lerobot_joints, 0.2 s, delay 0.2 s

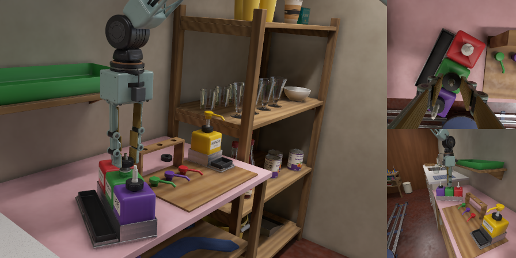R joints -10 50 85 0 46 -164, 908 154 188, 0 0 -100, -10 -100 0, 45. Torso joints 206. Base. Camera 158 827 580, 58 -76 -29, -78 -62 7
{"j1.pos": -10.0, "j2.pos": 49.5, "j3.pos": 84.7, "j4.pos": 0.0, "j5.pos": 45.9, "j6.pos": -164.4, "grip.pos": 25, "t1.pos": 206.0, "forward.pos": 0.0, "left.pos": 0.0, "turn_left.pos": 0.0}

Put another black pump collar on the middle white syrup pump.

{"j1.pos": -10.0, "j2.pos": 50.6, "j3.pos": 85.3, "j4.pos": -0.1, "j5.pos": 44.0, "j6.pos": -164.4, "grip.pos": 20, "t1.pos": 206.0, "forward.pos": 0.1, "left.pos": 0.1, "turn_left.pos": 0.0}
